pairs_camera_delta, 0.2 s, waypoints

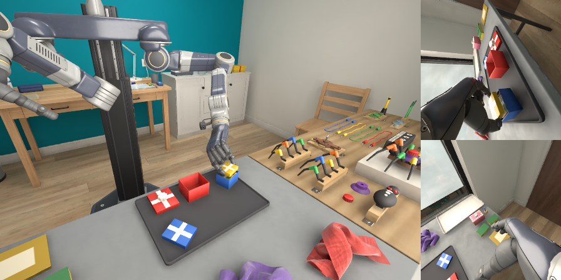R -361 -15 391, 63 70 32, -38 65 -66, 96, tips 15 -12 123, 21 106 124, 4 106 125, -13 107 122, -28 104 102. L 57 89 674, 49 87 1, 59 -34 73, 35, tips 15 -12 124, 15 -78 126, 6 -45 67, -10 -41 59, -22 -41 54. Base. Camera 451, 4 -89 -45

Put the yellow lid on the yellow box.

R: position x=-1 y=+0 z=+0 rotation rx=-0.1 ry=+0.0 rz=-0.1 | L: position x=-2 y=+4 z=+0 rotation rx=+0.4 ry=+0.7 rz=+0.8 grip=-15 thumb thumb_x=+0 thumb_y=-6 thumb_z=-1 index index_x=+0 index_y=+6 index_z=-1 middle middle_x=+0 middle_y=+0 middle_z=+0 ring ring_x=+0 ring_y=+1 ring_z=+1 little little_x=+0 little_y=+0 little_z=+0 | base forward=-1 left=+0 turn_left=+0.0
